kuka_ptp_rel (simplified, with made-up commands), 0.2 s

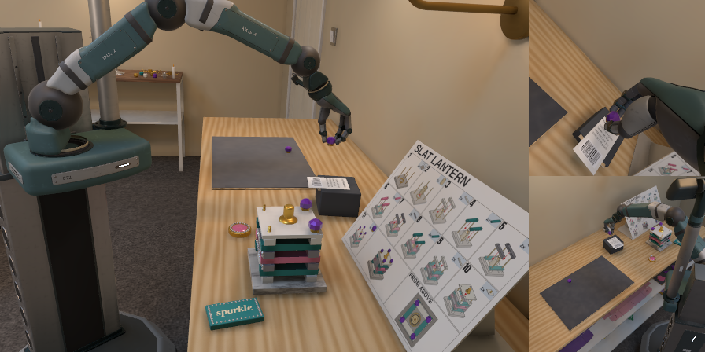R joints -61 43 71 32 1, 390 617 194, -4 -5 -100, 50 86 -6, 18, tips 15 31 125, 21 63 125, 4 64 125. Torso joints 615. Base. Camera 1082 -292 545, -67 63 -39, 67 74 5

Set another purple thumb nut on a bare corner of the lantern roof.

PTP_REL {A1 4.83, A2 -2.90, A3 5.16, A4 -2.34, A5 0.04}
GRIP(2.9)
